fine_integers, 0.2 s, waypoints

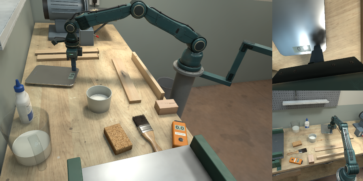R 367 -519 31, 0 0 -100, -82 -58 0, 0. Camera 1043 102 554, -76 -29 -58, -44 89 12
36709,-51946,3133,-27888,14419,-6,0

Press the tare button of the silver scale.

36683,-51848,3426,-27893,14432,-5,15
